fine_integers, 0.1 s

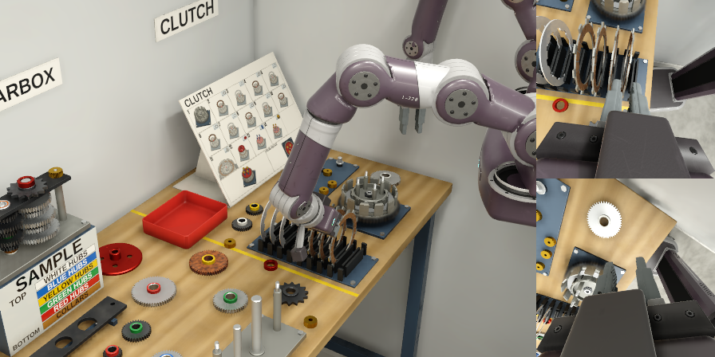R 352 -307 178, 0 -1 -100, -88 -47 1, 30. L 431 160 139, -15 -70 -70, -98 21 0, 15. Base. Camera 90 1446 1019, 30 -81 -50, -94 -35 0
35231,-30700,17796,26881,-16125,10,3001,43136,15954,13870,15345,-19038,6408,1456,0,0,0

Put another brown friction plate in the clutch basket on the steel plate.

35156,-30751,17796,26880,-16124,12,3001,43121,15906,13918,15367,-19067,6429,1456,-7,-8,-2
